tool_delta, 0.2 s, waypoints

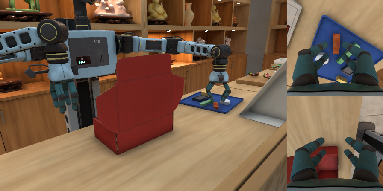R -257 191 576, 0 100 0, -60 0 80, 50, tips 18 -33 131, 19 33 131, -19 33 131, -19 -33 131. L 352 288 900, 0 100 0, -97 0 25, 33, tips 19 25 131, 19 -25 131, -19 -25 131, -19 25 131. Base. Camera 342, -1 28 96, 100 4 0

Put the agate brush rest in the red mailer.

R500500500500500500501i500500500m500500500r500500500 L502501524500500500499t500500500i500500500m500500500r500500500 B500500500
